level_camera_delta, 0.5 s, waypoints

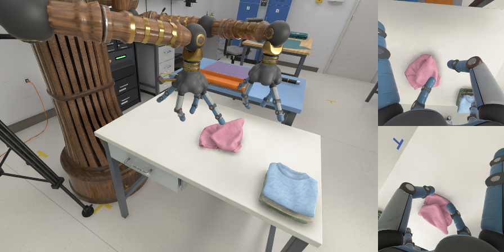R 20 398 665, -1 100 0, 51 1 86, 50, tips 0 -35 179, 143 0 160, 0 35 179, -146 0 157. L 316 379 741, 0 100 0, 94 0 33, 51, tips 0 35 179, 146 0 157, 0 -35 179, -146 0 157. Base. Camera 1231, 4 57 82, 100 -6 0

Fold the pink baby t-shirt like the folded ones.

R581576530500501499501i503500497m500501500r500500500 L511498492500434500499t500500500i500500500m500500500r500500500 B500500500
